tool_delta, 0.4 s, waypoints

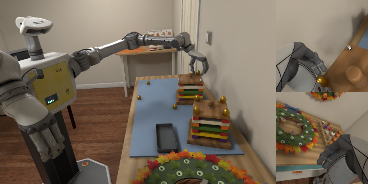R -248 297 352, 0 100 0, 79 0 -61, 30, tips 15 28 134, 25 73 135, 7 74 135, -11 74 132. L 348 387 1069, 1 100 0, -86 1 51, 36, tips 14 -25 134, 25 -76 135, 7 -77 136, -12 -77 132. Base. Camera 558, -3 42 91, 100 8 0

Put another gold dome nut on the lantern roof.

R500500500500500500501t500500500i500500500 L514505459499500500501t500500500i500499500m500500500r500501500 B500500500
